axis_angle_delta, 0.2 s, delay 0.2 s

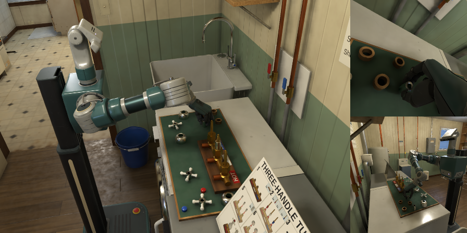R 554 54 39, 4 -2 -100, 92 -40 4, 14, tips 15 31 124, 24 60 126, 6 61 125, -10 40 64, -21 39 58. Base. Camera 296 -1163 903, 8 83 -55, 99 -13 -6

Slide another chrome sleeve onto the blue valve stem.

position: -0.1 -1.5 2.1; gripper: 0.0; thumb: 0.1 1.2 -0.3; index: -0.1 -0.6 -0.2; middle: 0.0 -0.5 -0.2; ring: 0.0 0.0 -0.4; little: 0.1 0.1 -0.4
base: 0.0 0.0 0.0
